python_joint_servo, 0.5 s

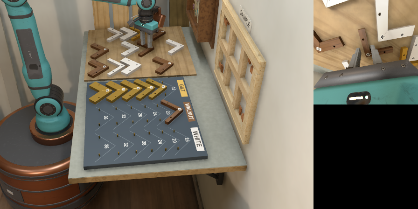R joints 6 -8 110 0 78 -44, 566 -51 59, 0 0 -100, -61 79 0, 30. Camera 254 -1600 946, 18 76 -62, 97 -23 0
arm.servo_j([0.102, -0.144, 1.927, 0.001, 1.354, -0.763])
arm.gripper.move(0.030)

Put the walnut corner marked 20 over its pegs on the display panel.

arm.servo_j([0.100, -0.134, 1.973, 0.001, 1.298, -0.770])
